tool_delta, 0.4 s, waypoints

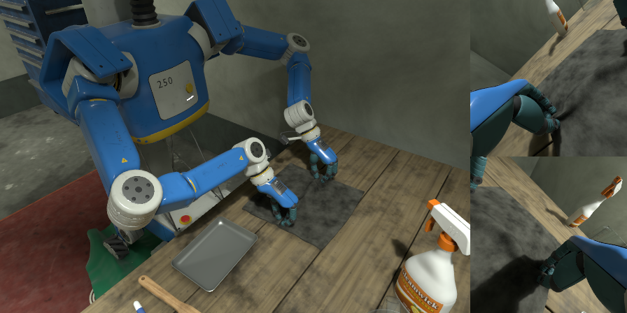R 97 668 618, 1 100 0, 77 -1 -63, 6, tips 15 31 125, 21 52 126, 4 52 126. L 241 668 790, 1 100 -1, -77 1 64, 9, tips 14 -29 125, 21 -55 125, 4 -51 125. Base. Camera 685, -4 58 81, 100 6 0

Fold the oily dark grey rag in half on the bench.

R499498506501500500494t505540481i497474486m501487492 L498502507499500500491t504469488i499518492m500510495 B500500500
